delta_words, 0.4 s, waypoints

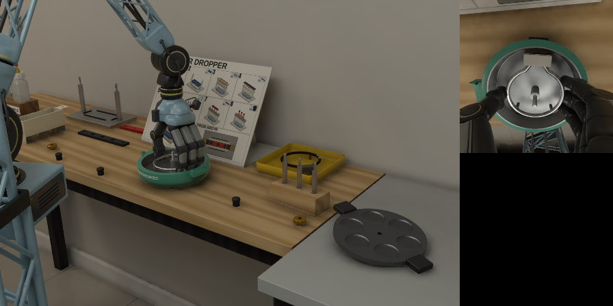R -171 583 1465, -2 100 -3, 71 0 -71, 107, tips 0 -68 177, 30 53 179, 0 62 178, -30 56 179. Camera 636, -1 36 93, 100 3 0

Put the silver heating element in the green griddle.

R down 6 away 1 tipnear 1 tipleft 1 close 15t500529500i499486499m500486500r501485500
